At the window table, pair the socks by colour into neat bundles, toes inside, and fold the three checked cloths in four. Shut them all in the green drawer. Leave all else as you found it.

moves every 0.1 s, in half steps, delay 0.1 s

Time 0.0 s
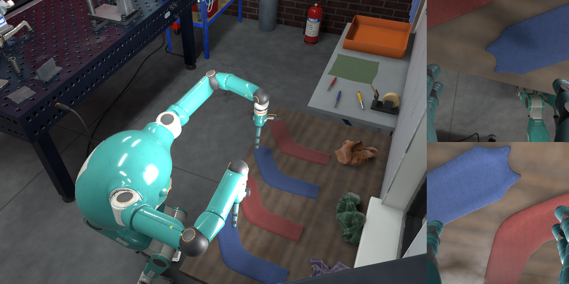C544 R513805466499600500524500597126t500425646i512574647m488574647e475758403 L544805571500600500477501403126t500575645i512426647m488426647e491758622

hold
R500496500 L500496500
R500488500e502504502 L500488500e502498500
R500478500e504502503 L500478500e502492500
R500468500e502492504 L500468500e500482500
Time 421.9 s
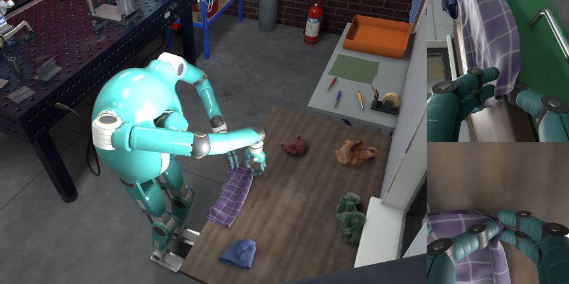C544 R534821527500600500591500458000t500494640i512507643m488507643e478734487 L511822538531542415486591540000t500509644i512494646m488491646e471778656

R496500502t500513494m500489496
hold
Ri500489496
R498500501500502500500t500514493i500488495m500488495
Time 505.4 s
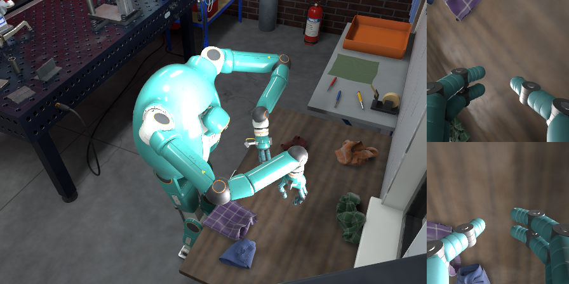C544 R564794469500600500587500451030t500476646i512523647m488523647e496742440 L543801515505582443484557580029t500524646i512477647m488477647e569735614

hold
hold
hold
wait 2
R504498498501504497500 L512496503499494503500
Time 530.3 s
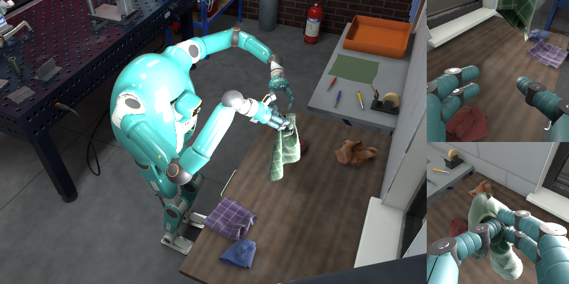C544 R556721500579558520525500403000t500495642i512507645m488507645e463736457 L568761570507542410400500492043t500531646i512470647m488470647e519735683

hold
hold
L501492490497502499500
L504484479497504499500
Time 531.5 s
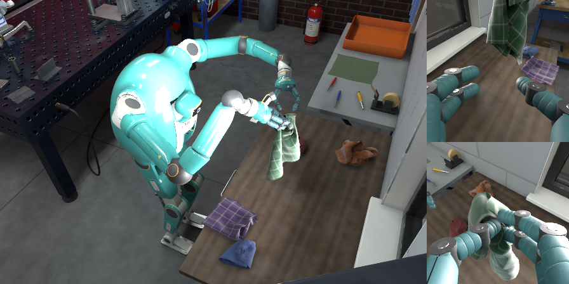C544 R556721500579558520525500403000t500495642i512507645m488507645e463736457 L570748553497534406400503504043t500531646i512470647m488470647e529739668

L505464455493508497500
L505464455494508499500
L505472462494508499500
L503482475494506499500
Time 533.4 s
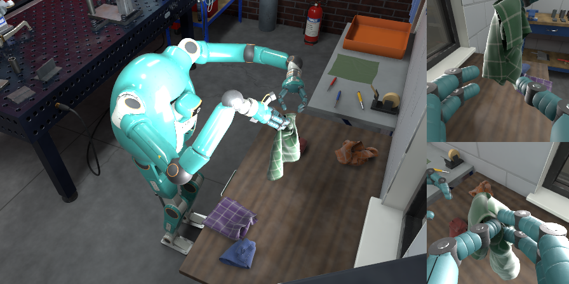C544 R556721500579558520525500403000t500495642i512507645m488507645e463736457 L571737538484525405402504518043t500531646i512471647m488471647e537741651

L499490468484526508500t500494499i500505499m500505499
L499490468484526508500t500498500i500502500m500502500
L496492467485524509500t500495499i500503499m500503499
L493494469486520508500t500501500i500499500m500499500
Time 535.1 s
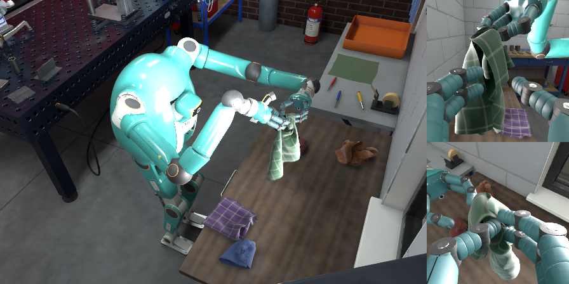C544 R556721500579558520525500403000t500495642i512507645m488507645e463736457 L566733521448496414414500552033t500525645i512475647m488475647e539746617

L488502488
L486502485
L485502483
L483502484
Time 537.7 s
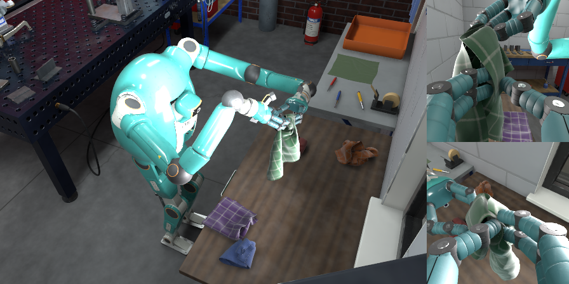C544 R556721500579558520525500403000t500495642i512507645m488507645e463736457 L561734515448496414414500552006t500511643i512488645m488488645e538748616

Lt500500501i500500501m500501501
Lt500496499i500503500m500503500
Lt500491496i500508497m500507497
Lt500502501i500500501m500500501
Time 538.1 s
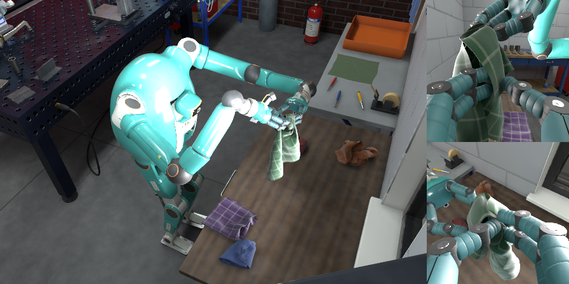C544 R556721500579558520525500403000t500495642i512507645m488507645e463736457 L561734515448496414414500552009t500513645i512487646m488487646e538748616

Lt500501501i500501500m500500501
Lt500495499i500504499m500505499
Lt500484492i500513494m500513494
Lt500484493
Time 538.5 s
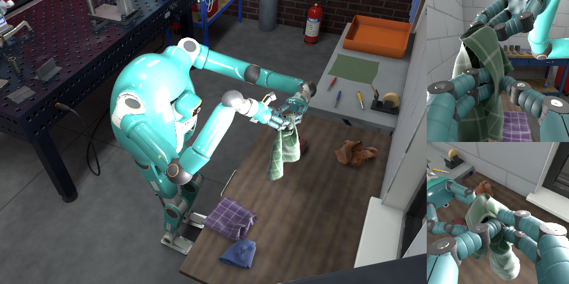C544 R556721500579558520525500403000t500495642i512507645m488507645e463736457 L561734515448496414414500552003t500510644i512490646m488489646e538748616

Lt500485492i500513495m500512495
Li500513494
Lt500486492m500512495
Lt500485492i500514494
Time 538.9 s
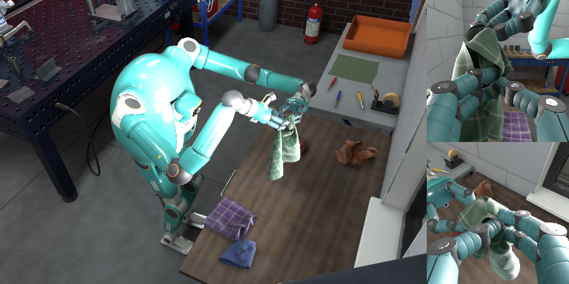C544 R556721500579558520525500403000t500495642i512507645m488507645e463736457 L561734515448496414414500552000t500504642i512494644m488496644e538748616

hold
Lm500512495
Lt500484491m500512494
Li500515493
Lm500512494
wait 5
L500498500
Rt500514492i500487494m500487494 L500498500502500499500
R499500498t500509495i500491496m500491496 L499496503
Rt500498501i500501500m500501500 L499496503502498499500
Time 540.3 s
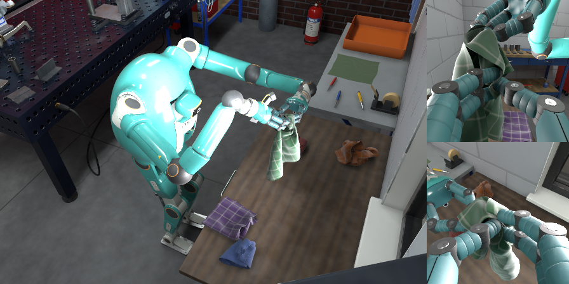C544 R556721500579558520525500403000t500495642i512507645m488507645e463736457 L561734515448497414414500552000t500504642i512494645m488496644e538748616

R497500499t500490504i500507502m500507502 L501498502503498498500
R497498499t500488504i500509502m500509502 L501498502
Rt500487503i500510502m500510502 L501496502502500499500
R499500498t500494501i500505501m500505501 L501496502502500499500
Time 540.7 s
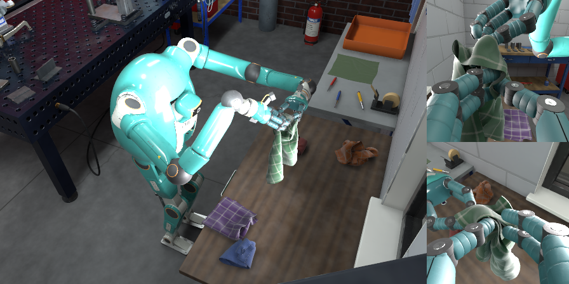C544 R556721500579558520525500403011t500485645i512514646m488514646e463736457 L561733516449499414414500551000t500504642i512495645m488496644e538747617

R497502499t500494500i500505500m500505500 L499496503503500498500
Rt500497500 L499496503
R499498498t500495500i500506500m500506500 L501496502502498499500
R499500498t500497500i500503500m500503500 L501496502502498499500
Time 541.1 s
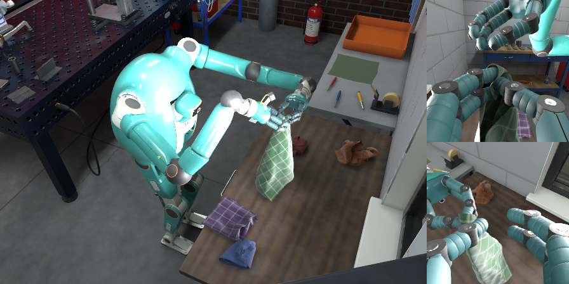C544 R555721500579558520525500403023t500479646i512519647m488519647e462736457 L561732516449501414414500551000t500504642i512495645m488496644e539746618

Rt500495500i500506500m500506500 L501496502503500498500
R495500496500498500500t500497500i500503500m500503500 L500494504505500497500
R481502484500490496500t500496500i500504500m500504500 L504484514513496494500e511470526
R466508472499480491500i500503500m500503500 L507470526521494489500
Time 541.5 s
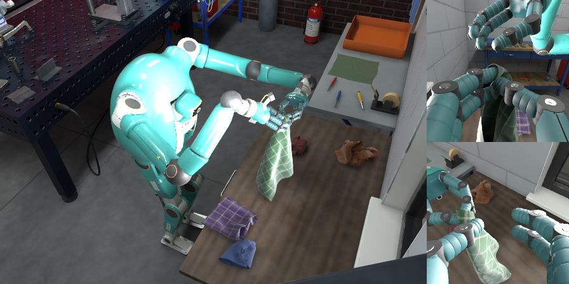C544 R554721499579557521526500404033t500474646i512524647m488524647e462736457 L561731517450505413413500550000t500504642i512495645m488496644e539745619

R459510464498476489500 L508462532528494485500
R458510462498474489500t500498500i500502500m500502500 L508462532530494484500m500512494
R458510462497474488500 L510462531530492484500
R459512464497474488500i500501500m500501500 L510464531528494485500
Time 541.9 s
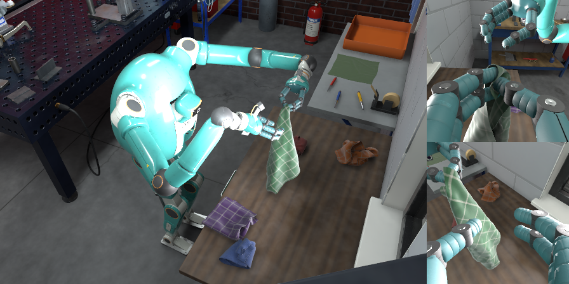C544 R546723492579551535543496410038t500472646i512527647m488527647e451742451 L564724524457528414411499545000t500503642i512495645m488497644e543732627

R460522466499476491500 L507466526527496486500
R465536470502480492500t500499500i500501500m500501500 L504472518523496488500
R470548474503484493500 L501478513521498489500
R472552477504486495500i500501500m500501500 L500480512520500490500
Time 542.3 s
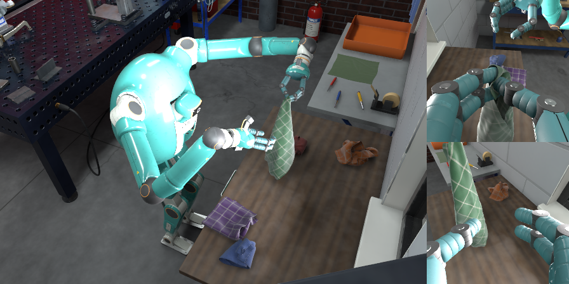C544 R537729485575545548557492418040t500471646i512528647m488528647e440750448 L565717529463548420409500542000t500503642i512495645m488497644e543719629

R471552480504486495500 L499480510518500491500
R471554480504486495500t500499500i500501500m500501500 L500480507518500491500
R473554479504488495500 L498480508518502491500
R473554479504488495500i500501500m500501500 L498480508520500490500
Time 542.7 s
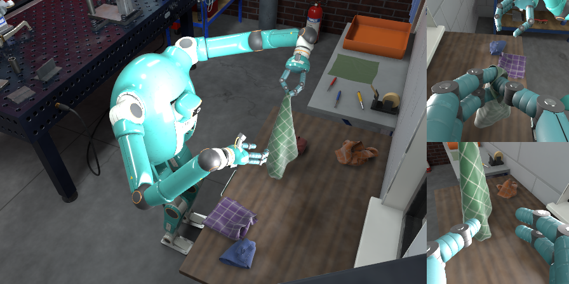C544 R531740480572540556564492424042t500470646i512529647m488529647e431760449 L565713532466560428409500542000t500503642i512494645m488497644e543710627

R473554479504486495500 L500482507520500490500
R473550479504486495500 L500482507517500490500t500484491
R478542483504490495500 L500486507514500492500
R484530489502492496500 L499490506511500495500
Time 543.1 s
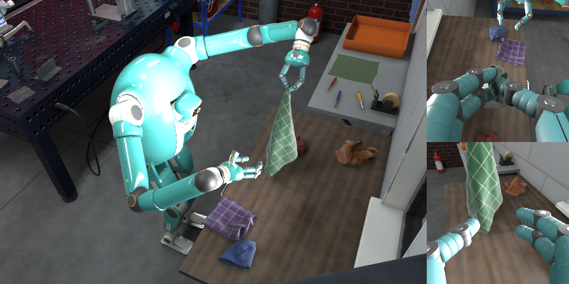C544 R525751476568536564571492430043t500470646i512529647m488529647e424767452 L565710534471572437409500542000t500503642i512494645m488497643e542702623

R492518495 L499494503
Li500516492
hold
hold
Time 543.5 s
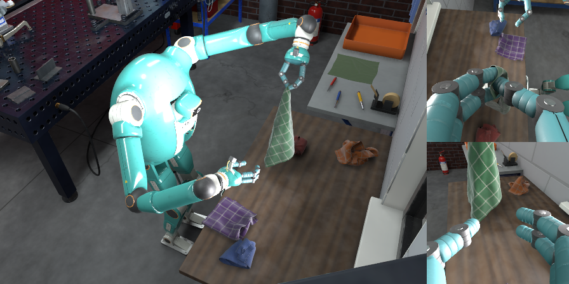C544 R523754475566534566573491432043t500470646i512529647m488529647e422770453 L565709534472574440409500542000t500503642i512494645m488497643e541699622

hold
hold
hold
hold
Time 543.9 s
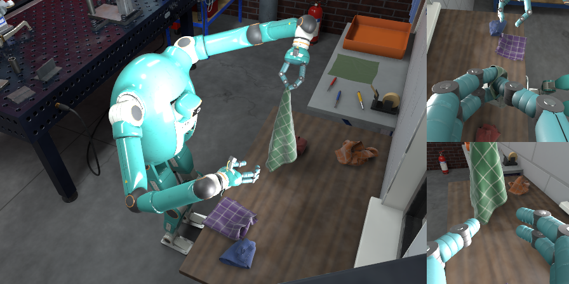C544 R523754475566534566573491432043t500470646i512529647m488529647e422770453 L565709534472574439409500542000t500503642i512494645m488497643e541699622

hold
hold
hold
hold
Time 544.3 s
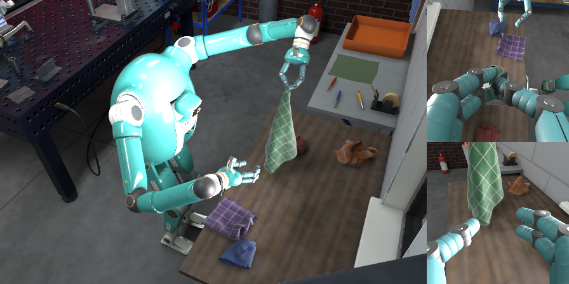C544 R524754475566534566573491432043t500470646i512529647m488529647e422770453 L565709534472574439409500542000t500503642i512494645m488497643e541700622

hold
hold
hold
hold
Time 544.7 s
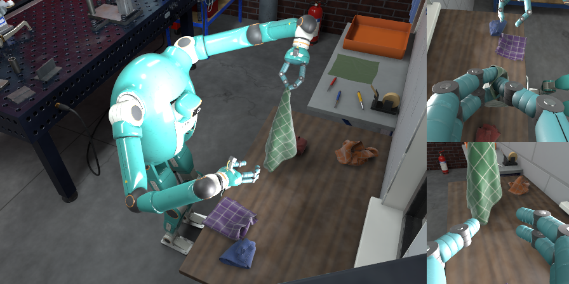C544 R524754475566534566573491432043t500470646i512529647m488529647e422770453 L565709534472574439409500542000t500503642i512494645m488497643e541700622

hold
hold
hold
hold
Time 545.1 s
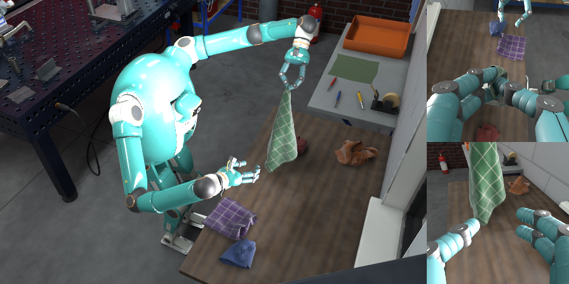C544 R524754475566534566573491432043t500470646i512529647m488529647e422770453 L565709534472574439409500542000t500503642i512494645m488497643e541700622

hold
hold
hold
hold
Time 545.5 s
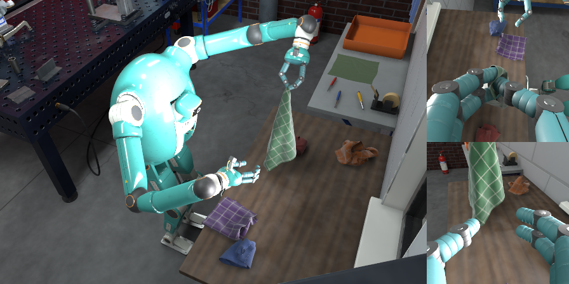C544 R524754475566534566573491432043t500470646i512529647m488529647e422770453 L565709534472574439409500542000t500503642i512494645m488497643e541700622

hold
hold
hold
hold
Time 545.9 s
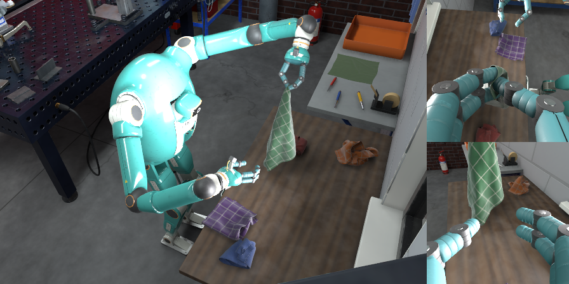C544 R524754475566534566573491432043t500470646i512529647m488529647e422770453 L565709534472574439409500542000t500503642i512494645m488497643e541700622

hold
hold
hold
hold
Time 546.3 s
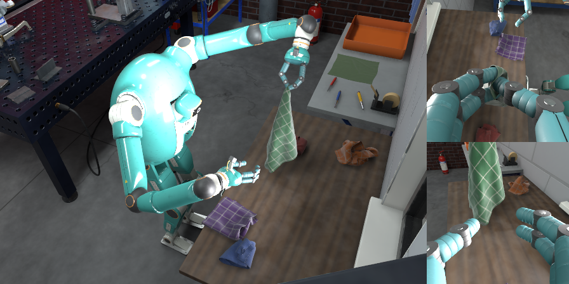C544 R524754475566534566573491432043t500470646i512529647m488529647e422770453 L565709534472574439409500542000t500503642i512494645m488497643e541700622

hold
hold
hold
hold
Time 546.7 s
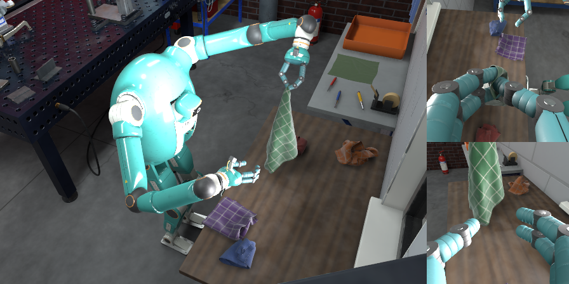C544 R524754475566534566573491432043t500470646i512529647m488529647e422770453 L565709534472574439409500542000t500503642i512494645m488497643e541700622

hold
hold
hold
hold
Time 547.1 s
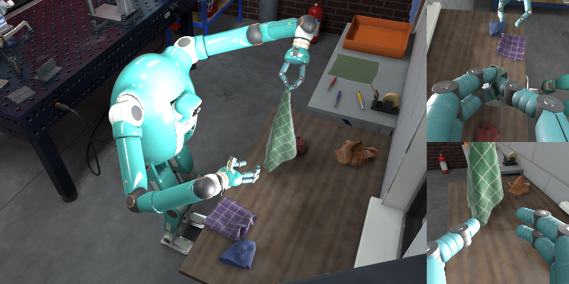C544 R524754475566534566573491432043t500470646i512529647m488529647e422770453 L565709534472574439409500542000t500503642i512494645m488497643e541700622

hold
hold
hold
hold
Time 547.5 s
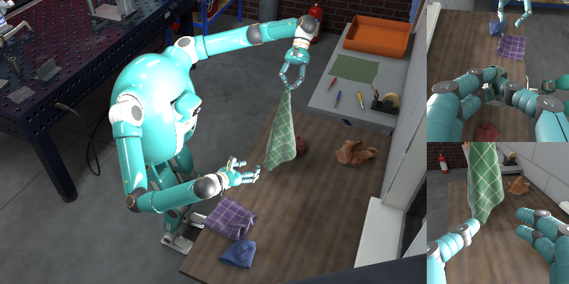C544 R524754475566534566573491432043t500470646i512529647m488529647e422770453 L565709534472574439409500542000t500503642i512494645m488497643e541700622

hold
hold
hold
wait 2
L499500498504494502500
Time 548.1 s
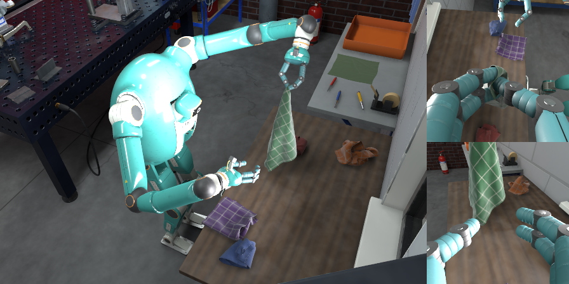C544 R524754475566534566573491432043t500470646i512529647m488529647e422770453 L565709534472574439409500542000t500503642i512494645m488497643e541700622

L499500498508486505500
L498498497511480510500
L498498497515474512500
L497496495516470514500
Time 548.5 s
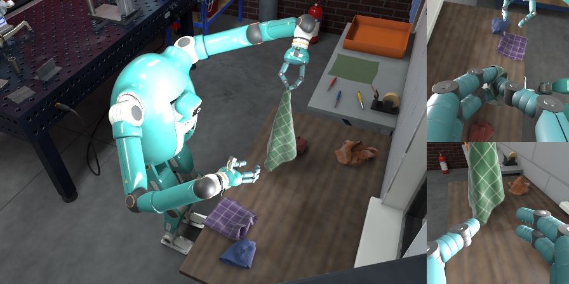C544 R524754475566534566573491432043t500470646i512529647m488529647e422770453 L565708534474576441406494533000t500503642i512494645m488498643e541698622

L497496495515470512500
L498498497517472513500
L498496497517472513500
L497498495516470514500m500511495
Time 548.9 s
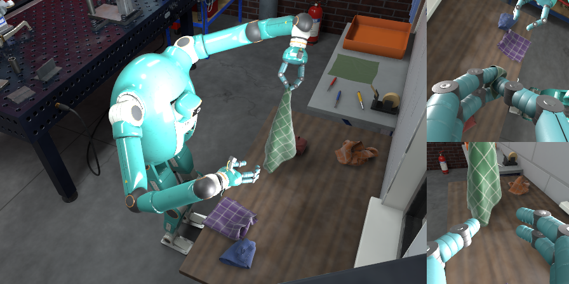C544 R524754475566534566573491432043t500470646i512529647m488529647e422770453 L564708533479580445402481511000t500503642i512494645m488498643e540695620

L497498495515470512500
L498498497517470513500
L498496497516470514500t500484490
L498498497514470515500
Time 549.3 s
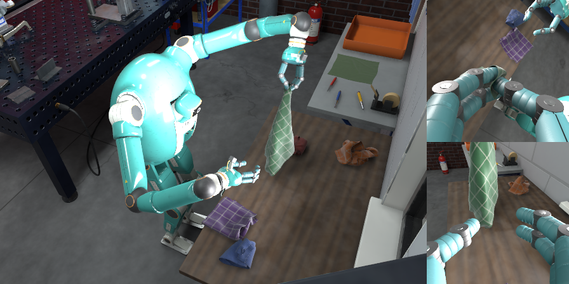C544 R524754475566534566573491432043t500470646i512529647m488529647e422770453 L564707532482585450405472486000t500503642i512494645m488499643e538691617

L500498496511470514500
L501498497507470515500
L499498498505468516500
L499500498505468516500
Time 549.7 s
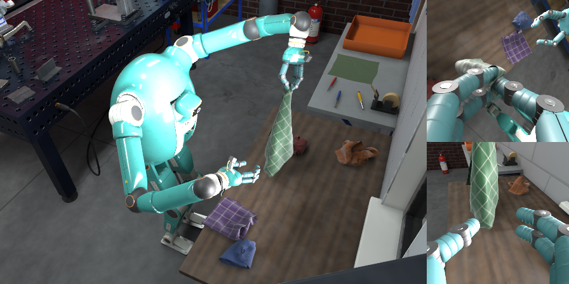C544 R523754475566534566573491432043t500470646i512529647m488529647e422770453 L564707531483587453415463463000t500503642i512494645m488499643e537689615

L499498498505470516500
L499498498506470517500
L499498498506468517500
L499500498505468516500
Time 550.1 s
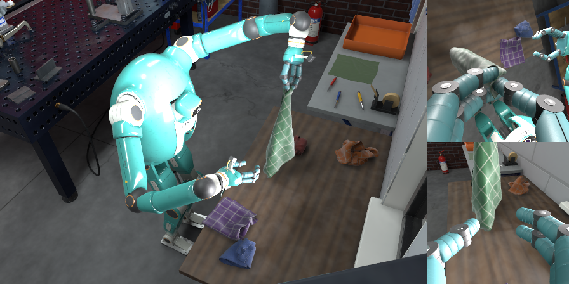C544 R524754475566534566573491432043t500470646i512529647m488529647e422770453 L564707531484586452431455443000t500502642i512494645m488499643e537689616

L499498498505468516500
L499498498506468517500t500484491
L498498497506470517500e495488503
L498500497507470515500
